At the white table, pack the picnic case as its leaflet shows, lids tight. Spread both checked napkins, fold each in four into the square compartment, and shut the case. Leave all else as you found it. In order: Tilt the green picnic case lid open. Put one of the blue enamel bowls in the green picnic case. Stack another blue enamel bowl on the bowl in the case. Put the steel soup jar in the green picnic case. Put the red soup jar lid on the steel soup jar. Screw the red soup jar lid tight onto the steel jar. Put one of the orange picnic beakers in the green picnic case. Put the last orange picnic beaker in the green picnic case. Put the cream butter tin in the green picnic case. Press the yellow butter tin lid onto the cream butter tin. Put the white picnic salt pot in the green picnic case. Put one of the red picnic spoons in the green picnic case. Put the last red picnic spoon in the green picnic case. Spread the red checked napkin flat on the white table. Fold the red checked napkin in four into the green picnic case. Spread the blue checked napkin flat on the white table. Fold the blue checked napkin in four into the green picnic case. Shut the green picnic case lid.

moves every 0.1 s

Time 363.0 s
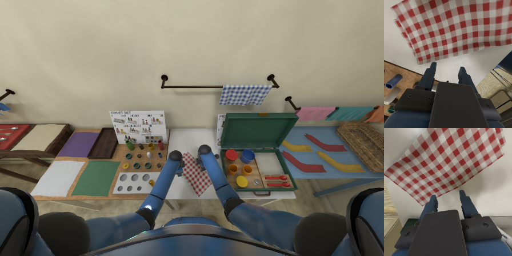C551 R516726344499600502472498596056e543654262 L475726335499600502527502404056e450657251 E500550

R488503508500485500500 L512507492499485500500
R488503508500485500500 L512507493500485499500
R487502507501485500500 L512507493500486499500
R487501506501487501500 L511507493499487500500
R488499506502489501500 L510505495499489500500
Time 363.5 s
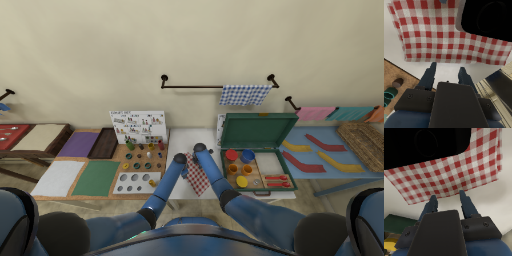C551 R510730348500600500444500583056e539651269 L482730331499600500556501417056e452656252 E500550

R490496506502492501500 L508504496500492500500
R492495505503495501500 L505503496500495500500
R493493505503497501500 L503502497500497500500
hold
R496492506
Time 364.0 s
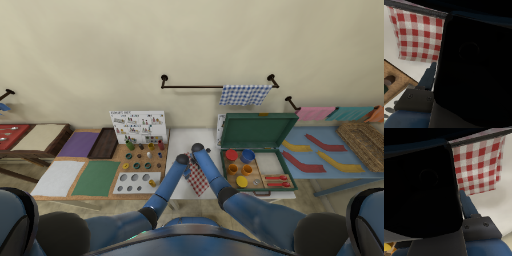C551 R507731348500600499437500577056e538650271 L485731331499600500564501423056e452656252 E500550

hold
hold
hold
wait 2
R497489508
hold
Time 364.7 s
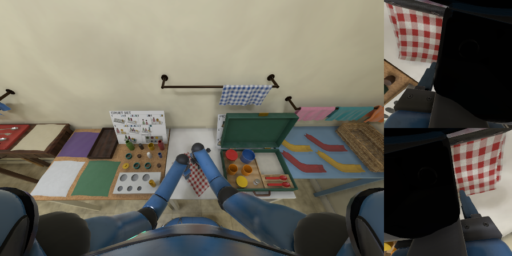C551 R507731349500600499437501577056e538650271 L485731331499600500564500423056e452656252 E500550

R496489507
hold
hold
R496494507 L501504498
R497498508 L501508498
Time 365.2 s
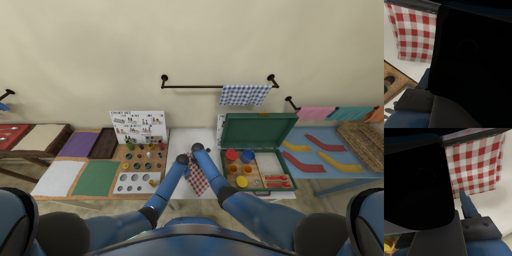C551 R507732349500600499437500577056e538649271 L485732331499600500564500423056e452656252 E500550

R497500509504499502500 L502513498
R497501510505499502500 L502515498
R496500511505500502500 L502514498
R495497512506501502500 L502512498
R495492513 L501509497
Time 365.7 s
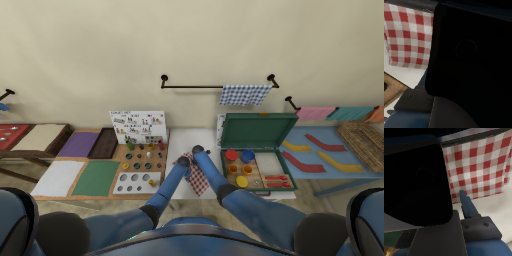C551 R508739349500600500437500577056e537648273 L486740330499600500564500423056e454656254 E500550

R494489514 L501506497
hold
hold
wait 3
L500501498
R493483516 L500502498
